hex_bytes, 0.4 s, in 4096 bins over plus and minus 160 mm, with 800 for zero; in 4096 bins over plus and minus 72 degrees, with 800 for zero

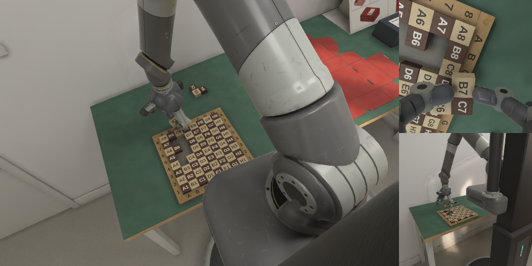R -175 710 533, -2 100 2, -67 -3 74, 21, tips 0 -26 159, 30 99 175, 0 18 161, -30 98 175. Base. Camera 775, -10 83 55, 99 12 0

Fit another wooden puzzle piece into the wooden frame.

9BA6498927FE7F898FF588008008008007F28098008008008007EC807800800800
